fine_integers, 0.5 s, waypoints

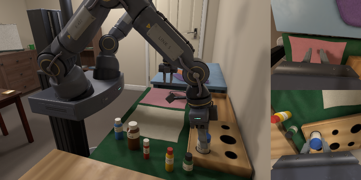R 602 -220 70, 21 -2 -98, 11 99 0, 37. L 392 324 58, 0 0 -100, 100 -2 0, 28. Base. Camera 559 -694 418, -33 87 -37, 94 34 -4
60181,-21961,6994,1659,29232,-138,3678,39189,32365,5833,-22384,-22043,12,2799,0,0,0

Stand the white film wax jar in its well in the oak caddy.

60179,-21906,5906,1662,29227,-132,3072,39246,32406,5810,-22311,-22152,-17,2799,24,27,2
